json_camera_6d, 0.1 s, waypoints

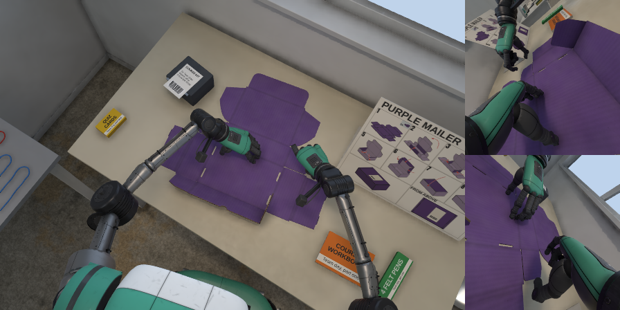R 224 24 1227, 7 10 99, -54 -83 12, 35, tips 15 12 110, 15 81 112, 6 43 74, -10 40 66, -21 39 60. L 21 4 1263, 3 34 94, -97 -21 11, 91, tips 15 8 124, 21 -98 127, 5 -98 124, -12 -101 122, -28 -101 104. Base. Camera 1197, -1 -36 -93
{"right": {"position": [0.224, 0.024, 1.227], "rotation": [-0.840, 0.542, 0.006, -0.538, -0.834, 0.124], "gripper": 0.035, "thumb": [0.015, 0.012, 0.110], "index": [0.015, 0.081, 0.112], "middle": [0.006, 0.043, 0.074], "ring": [-0.010, 0.040, 0.066], "little": [-0.021, 0.039, 0.060]}, "left": {"position": [0.021, 0.004, 1.263], "rotation": [-0.232, 0.915, -0.329, -0.972, -0.207, 0.110], "gripper": 0.091, "thumb": [0.015, 0.008, 0.124], "index": [0.021, -0.098, 0.127], "middle": [0.005, -0.098, 0.124], "ring": [-0.012, -0.101, 0.122], "little": [-0.028, -0.101, 0.104]}, "base": [0.000, 0.000, 0.000]}

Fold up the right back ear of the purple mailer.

{"right": {"position": [0.244, 0.009, 1.251], "rotation": [-0.846, 0.533, 0.016, -0.527, -0.840, 0.131], "gripper": 0.036, "thumb": [0.015, 0.012, 0.110], "index": [0.015, 0.082, 0.112], "middle": [0.006, 0.043, 0.073], "ring": [-0.010, 0.040, 0.065], "little": [-0.021, 0.039, 0.060]}, "left": {"position": [0.019, 0.011, 1.283], "rotation": [-0.221, 0.915, -0.339, -0.975, -0.202, 0.091], "gripper": 0.092, "thumb": [0.015, 0.007, 0.124], "index": [0.021, -0.104, 0.125], "middle": [0.003, -0.102, 0.125], "ring": [-0.012, -0.101, 0.122], "little": [-0.028, -0.101, 0.104]}, "base": [0.000, -0.001, 0.000]}
